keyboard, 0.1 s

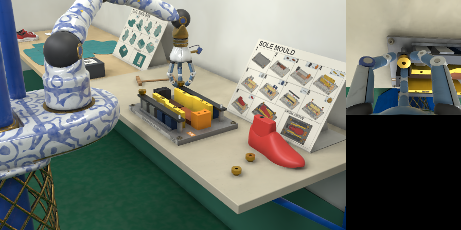R 23 577 1666, -1 100 0, 6 0 -100, 37, tips 0 -26 146, 24 12 146, -22 15 146. Base. Camera 1487, -1 40 92, 100 1 0

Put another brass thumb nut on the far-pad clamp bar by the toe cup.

> r2 z2 middle -1 -1 0
